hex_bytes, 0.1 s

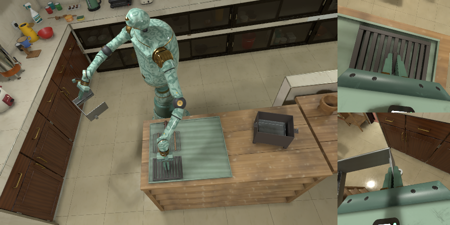R -916 1199 1101, -52 67 -53, -71 1 71, 3. L -214 1410 540, 2 85 -53, -100 0 -3, 10. Base. Camera 1443, -11 80 58, 99 14 0

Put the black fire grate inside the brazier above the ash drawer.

800800800800800800FF883780B7A9800800800FF7800800800
